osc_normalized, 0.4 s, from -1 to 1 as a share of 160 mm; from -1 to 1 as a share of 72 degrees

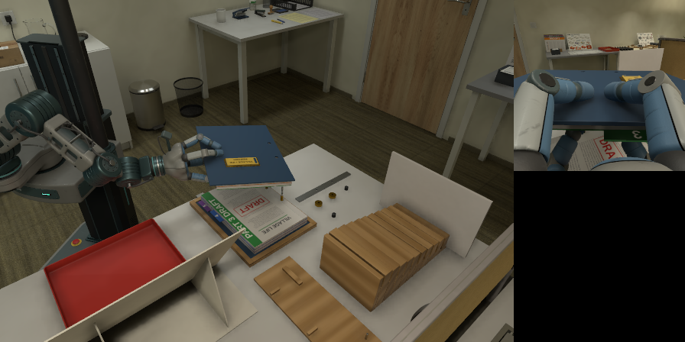R 60 667 988, -49 87 4, 60 37 -71, 33, tips 0 -22 153, 21 0 153, 0 30 154, -29 0 154. Base. Camera 911 1012 1597, -78 -21 -59, -25 97 -1

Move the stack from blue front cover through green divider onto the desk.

[0.000, 0.000, 0.000, 0.000, 0.000, 0.000, 0.78, 0.000, 0.000, 0.000, 0.000, 0.000, 0.006, 0.000, 0.000, 0.000, 0.000, 0.000, 0.000, -0.094, 0.001, -0.010]
